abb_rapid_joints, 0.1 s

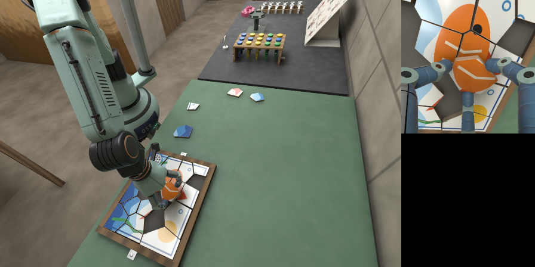R joints 32 26 107 22 42 -48, 405 -214 51, 8 15 -99, 100 0 8, 52, tips 0 -32 146, 30 17 146, -31 18 146. Torso joints 231. Base. Camera 696 -305 596, -46 46 -76, 80 58 -14
MoveAbsJ [31.6,25.9,106.5,21.9,42.1,-48.2], vmax, fine, tool0;
g_MoveTo 52.2;
Set_thumb [0.0,-32.2,146.2];
Set_index [29.8,17.4,146.4];
Set_middle [-30.9,17.6,146.0];
Set_torso [231.1];
Set_base [0.0,0.0,0.0];

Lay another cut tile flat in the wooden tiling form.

MoveAbsJ [35.2,27.5,105.0,22.2,43.1,-56.4], vmax, fine, tool0;
g_MoveTo 37.5;
Set_thumb [0.0,-23.3,143.6];
Set_index [18.7,10.6,143.3];
Set_middle [-20.6,11.5,143.4];
Set_base [0.1,0.0,0.0];
